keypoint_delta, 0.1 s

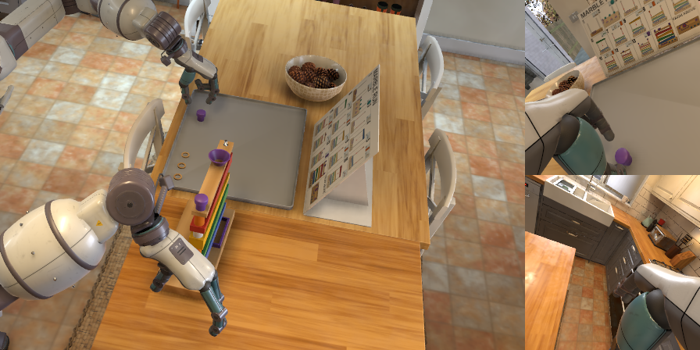R -12 1057 832, 0 100 0, 85 0 -52, 119, tips 21 -14 152, 30 130 154, 6 130 155. L -41 1260 1773, 0 100 -1, -98 0 -19, 25, tips 22 -26 153, 22 -89 155, 8 -54 93. Base. Camera 1345, 8 65 75, 99 -12 0

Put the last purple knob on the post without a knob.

R500500499500501501500501501t500500500 L502507518498501498505501505t500500500i500500500m500499500 B500500500
